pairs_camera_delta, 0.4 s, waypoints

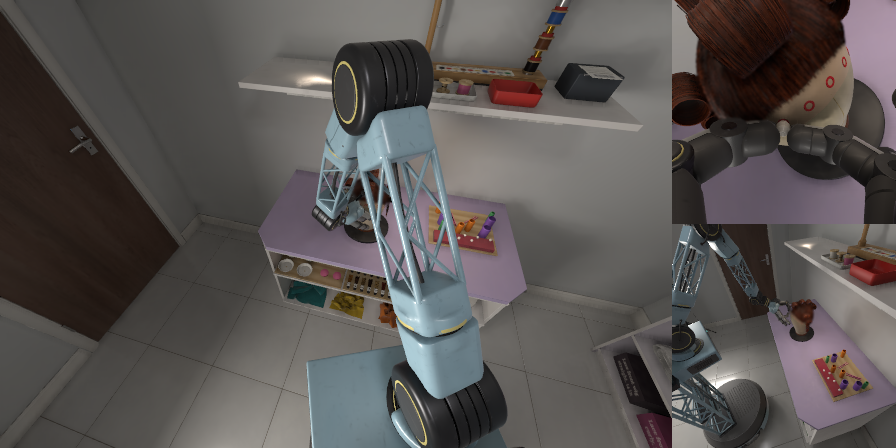R 93 -81 1038, 42 -18 89, 56 83 -9, 5, tips 0 -15 157, 30 95 176, 0 12 158, -30 95 176. Base. Camera 939, 0 -67 -74

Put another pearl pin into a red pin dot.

position x=-4 y=+2 z=-5 rotation rx=-0.1 ry=+0.1 rz=+0.1 grip=+2 thumb thumb_x=+0 thumb_y=-1 thumb_z=+0 index index_x=+0 index_y=+1 index_z=+0 middle middle_x=+0 middle_y=+1 middle_z=+0 ring ring_x=+0 ring_y=+0 ring_z=+0 | base forward=+0 left=+0 turn_left=-0.1
